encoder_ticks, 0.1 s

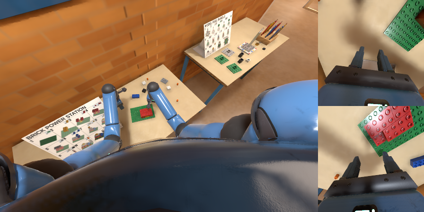R joints -21 12 94 0 -105 44, 476 -61 806, 0 0 -100, 38 92 0, 67. L joints -1 14 91 0 -105 116, 519 204 809, 0 0 -100, -91 -41 0, 40. Torso joints 667. Base. Camera 91 -15 1571, 42 -9 -90, -22 -98 0
1805,2179,3112,2049,854,2547,67,2033,2204,3084,2048,856,3365,40,667,0,0,2048

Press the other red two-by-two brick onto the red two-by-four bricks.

1805,2180,3112,2049,854,2548,67,2033,2204,3083,2048,856,3364,40,667,0,0,2048
